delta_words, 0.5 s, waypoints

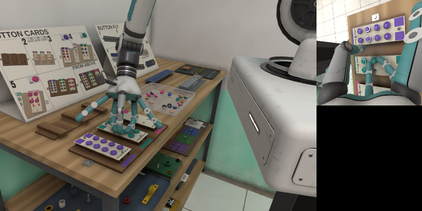R -80 342 586, -1 82 -57, 0 57 82, 42, tips 0 -29 147, 112 -36 130, 17 23 147, -17 23 147, -109 -36 132. Base. Camera 393, 3 41 91, 100 -8 0

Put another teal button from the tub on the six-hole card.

R up 3 near 3 tipaway 0 open 16t500492500i501500499m505507500r495506500l497499497
